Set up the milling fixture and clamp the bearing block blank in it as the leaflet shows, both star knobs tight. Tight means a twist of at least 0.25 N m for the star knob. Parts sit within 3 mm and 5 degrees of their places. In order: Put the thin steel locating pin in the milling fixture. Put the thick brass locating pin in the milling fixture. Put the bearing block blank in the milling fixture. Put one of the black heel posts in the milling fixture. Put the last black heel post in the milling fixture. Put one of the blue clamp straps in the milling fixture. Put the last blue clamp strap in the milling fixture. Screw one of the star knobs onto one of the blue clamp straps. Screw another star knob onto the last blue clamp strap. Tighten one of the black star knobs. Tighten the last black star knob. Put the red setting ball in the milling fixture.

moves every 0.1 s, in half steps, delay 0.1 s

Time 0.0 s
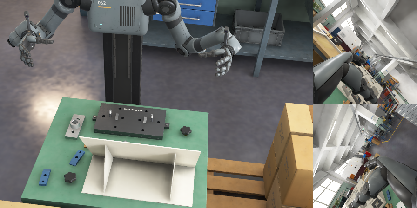C541 R396749606582485445446508416096t517487622i529606624m506607625r482607621e369806725 L566757609412494452452516586096t517513622i529394624m506393625r482393621e552813716

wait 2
Lr501511502
Lr504542495
Lr505563468
Lr504552450
Lr501524456
hold
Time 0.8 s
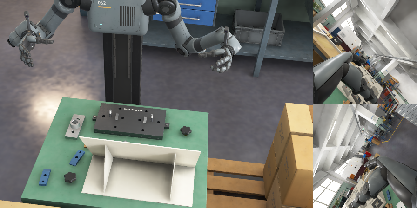C541 R396749606582485445446508416096t517487622i529606624m506607625r482607621e369806725 L566757609412494452452516586096t517513622i529394624m506393625r487456592e552813716

Lr500501493
Lr500499495
hold
Rr501490501
Rr504458495
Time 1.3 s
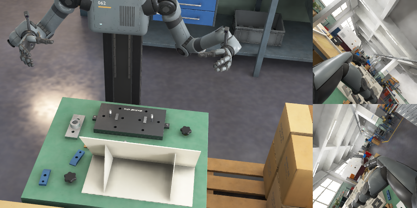C541 R396749606582485445446508416096t517487622i529606624m506607625r482607621e369806725 L566757609412494452452516586096t517513622i529394624m506393625r487460567e552813716

Rr505437468
Rr504448448
Rr501477454
hold
Rr500500493
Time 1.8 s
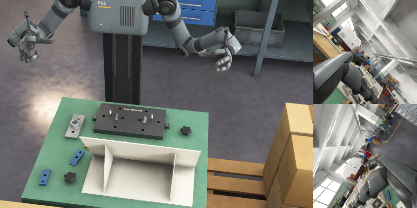C541 R396749606582485445446508416096t517487622i529606624m506607625r487540575e369806725 L566757609412494452452516586096t517513622i529394624m506393625r487460567e552813716

Rr500500497
Rt500506502i499494501m500494500
R500498500t500511502i499489501m500488500r500500499
Rt500512502i499489501m500488500
Rt500511500i499488500m500488500
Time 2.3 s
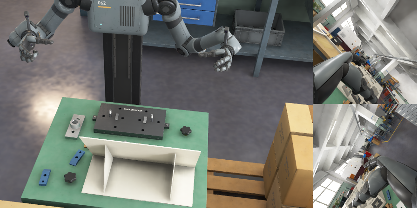C541 R396749606582485445446508416091t517492623i528599625m506601625r487540567e369806725 L566757609412494452452516586096t517513622i529394624m506393625r487460567e552813716

Rt500509500i499488500m500488500
Rt500509500i499489500m500488500
Rt500511500i499489500m500488500
Rt500510500i499488500m500488500
Rt500509500i499488500m500488500
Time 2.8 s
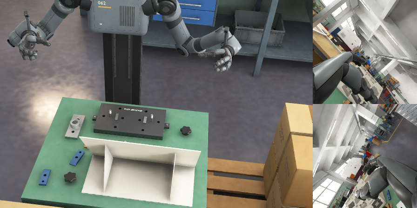C541 R396748606582485445446508416057t517509624i527581625m506582625r487540567e369806725 L566757609412494452452516586096t517513622i529394624m506393625r487460567e552813716

Rt500509500i499489500m500488500
Rt500509500i499494500m500495500
Rt500510500i500496500m500496500
Rt500510498i499494498m500494498r500500499
Rt500502500i500499500m500498500r500500501
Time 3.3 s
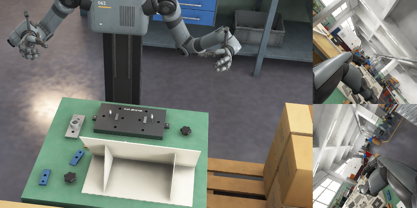C541 R396748606582485445446508416028t517523624i525567625m506568625r487540567e369806725 L566757609412494452452516586096t517513622i529394624m506393625r487460567e552813716

Rt500501500i500501500r500500501
Rm500502501
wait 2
R500498500r500500499 L500498500
R500490500e500490500 L500490500e500490500
R500476500e500476500 L500476500e500476500
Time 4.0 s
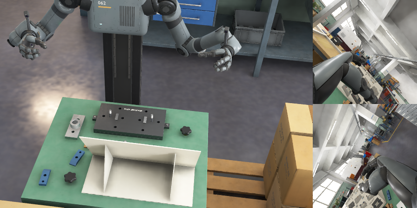C541 R396748606582485445446508416023t517527624i525566625m506566625r487540567e369806725 L566757608412494452452516586096t517513622i529394624m506393625r487460567e552813716

R500462500e500464500 L500464500e500464500
R500452502e496456498 L500452502e502458498
R500446502e492454496 L500446502e506456498
R500454500e498458498 L500454500e504458500
R500458500e500458500 L500458498e500458500
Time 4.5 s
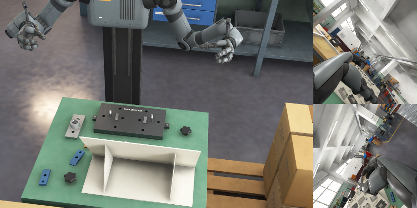C541 R396736606582485445446508416023t517527624i525566625m506566625r487540566e368796724 L566745609412494452452516586096t517513622i529394624m506393625r487460567e553803716

R500460500e502458502 L500460500e498458500
R500458500e500458500 L500458500e498458500
R500460500e502460500 L500460500e500458500
R500458500e500458500 L500458500e500458500
R500460500e500458500 L500458500e500458500
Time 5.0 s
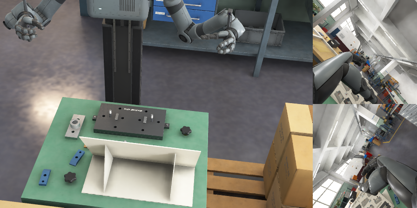C541 R396725606582485445446508416023t517527624i525566625m506566625r487540566e368785724 L566735608412494452452516586096t517513622i529394624m506393625r487460567e553792716

R500466500e506462504 L500466500e496460502
R500482500e508474506 L500482500e492470504
R500494500
hold
hold
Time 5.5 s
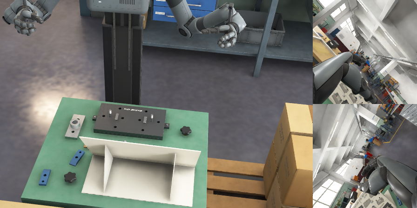C541 R396720606582485445446508416023t517527624i525566625m506566625r487540566e369777725 L566729609412494452452516586096t517513622i529394624m506393625r487460567e552784716

hold
hold
B501500503
B503500511
B507500524
L502500500 B511500537
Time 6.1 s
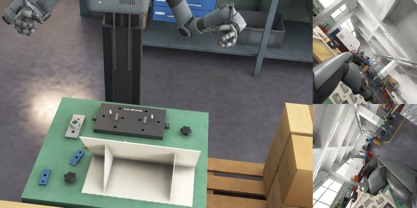C541 R397720605583485446447507416023t517527624i525566625m506566625r487540566e369777723 L567729609413494451451516586096t517513622i529394624m506393625r487460567e552784717

R504500494 B515501548
B518501558
R504500498 B520501565
L502500500 B522501570
L502500502 B523502576
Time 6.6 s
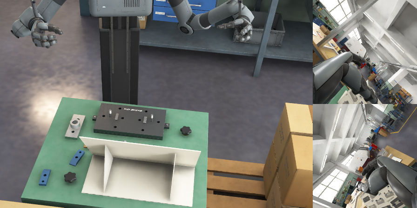C541 R422720585591485462463508407023t517527624i525566625m506566625r487540566e371777697 L588729621423494436436516575096t517513622i529394624m506393625r487460567e553784724

R502500500 B524502579
B524502579
B524502575
B523502572
B521502566
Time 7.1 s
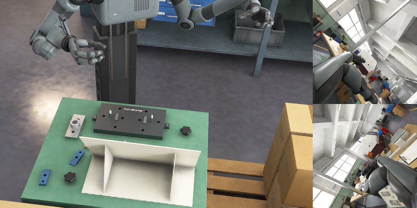C541 R465720566598485490491508401023t517527624i525566625m506566625r487540566e385777658 L614729647445494417417516554096t517513622i529394624m506393625r487460567e552784736

B518501558
B516501549
R496498502 B512501539
L498498498 B509501528
B505500515
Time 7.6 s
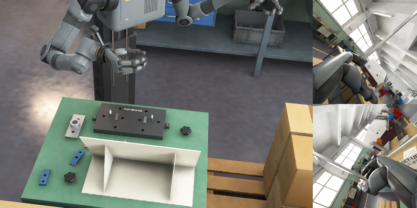C541 R499720559598485510512508401023t517527624i525566625m506566625r487540566e401777633 L628729670463494407408516536096t517513622i529394624m506393625r487460567e548784744

R494500502 L496498498 B503500502
B504500488
B510500473
R500500496 L500500496 B517500458
R502502492 B522499445
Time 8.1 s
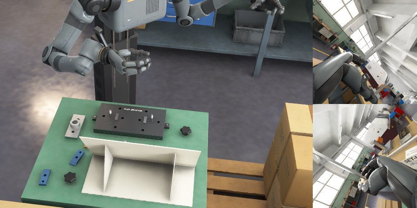C541 R499719558598485510511507401023t517527624i525566625m506566625r487540566e403777632 L629728667463493408408516536096t517513622i529394624m506393625r487460567e551784741

R500504490 L504502490 B526499434
L500500494 B529498427
L496498498 B531498424
B531498423
B530498426
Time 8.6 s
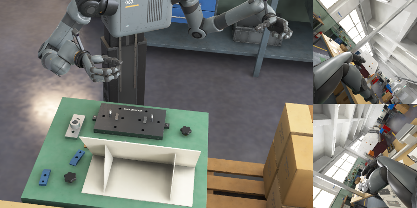C541 R473720543598485487488508401023t517527624i525566625m506566625r487540566e397777639 L625729619442494419419516557096t517513622i529394623m506393625r487460567e566784710

B527498431
B524498439
B520499451
R500498504 L500498506 B515499465
B509499481
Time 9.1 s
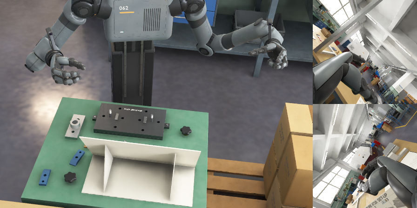C541 R444720536592485464465508407023t517527624i525566625m506566625r487540566e393777647 L610729574424494435435516574096t517513622i529394623m506393625r487460567e574784677

R504498504 L504500506
R506496504 L504500508
hold
R500500502
hold
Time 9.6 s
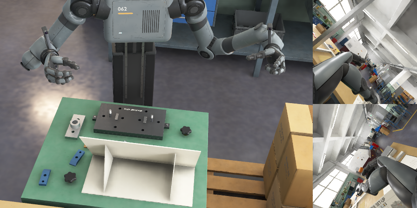C541 R441719536591485461461507408023t517527624i525566625m506566625r487540566e392777648 L607729569422494437437516576096t517513622i529394623m506393625r487460567e574784672

hold
hold
hold
B500500500
L498502496
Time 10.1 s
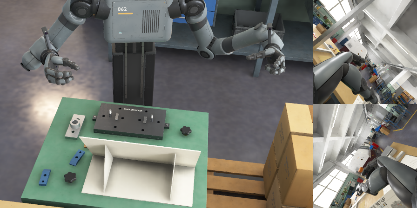C541 R441720536591485461462508408023t517527624i525566625m506566625r487540566e392777648 L607729569422494437437516576096t517513622i529394623m506393625r487460567e574784672

L492508486504500496500
L482516472508502490500
L470524460512504484500
L459534446514504478500
L449546437518504472500
